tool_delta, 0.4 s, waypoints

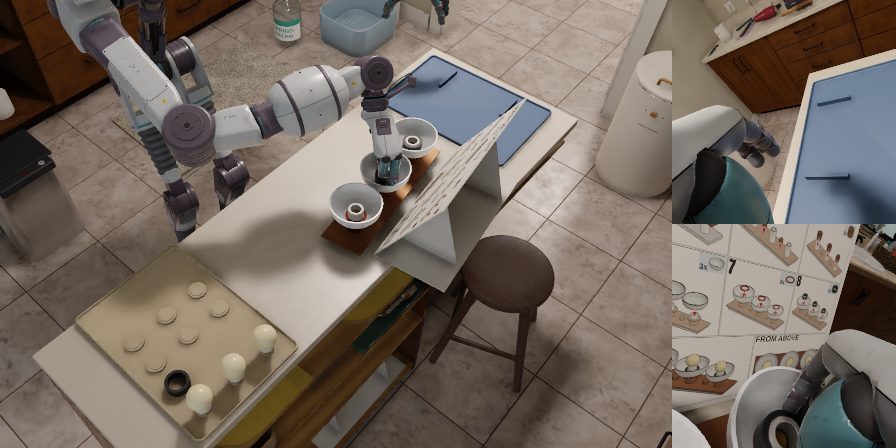R 124 1177 1122, 0 100 1, 16 1 -99, 31, tips 20 22 153, 22 94 155, 9 54 79. L 224 1072 1639, 0 100 0, -99 0 14, 119, tips 22 22 148, 30 -138 149, 6 -138 150. Camera 1267, 0 78 63, 100 0 0

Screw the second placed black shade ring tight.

R500500500500500458503t501498500i500501500m500500502 L500500500t500500500
